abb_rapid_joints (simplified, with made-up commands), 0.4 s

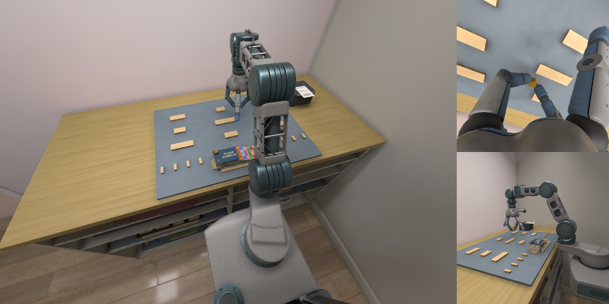R joints 20 -15 20 78 0 81 -75, 629 -90 1057, 0 0 -100, 34 94 0, 15, tips 0 -17 157, 121 0 141, 0 17 158, -120 0 141. Torso joints 581. Base. Head -17 53. Camera 11 142 1544, 57 -17 -80, -29 -96 0
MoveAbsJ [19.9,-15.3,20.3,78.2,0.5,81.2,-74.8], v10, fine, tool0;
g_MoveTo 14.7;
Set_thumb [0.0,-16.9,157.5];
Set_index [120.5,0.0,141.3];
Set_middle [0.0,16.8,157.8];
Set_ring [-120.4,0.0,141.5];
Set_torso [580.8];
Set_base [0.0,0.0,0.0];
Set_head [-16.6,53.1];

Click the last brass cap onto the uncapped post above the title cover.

MoveAbsJ [18.1,-21.8,-1.3,105.7,-0.3,75.7,-65.8], v300, fine, tool0;
g_MoveTo 0.3;
Set_thumb [0.0,-14.6,156.3];
Set_index [120.5,0.0,141.5];
Set_middle [0.0,13.3,156.1];
Set_ring [-120.3,0.0,141.6];
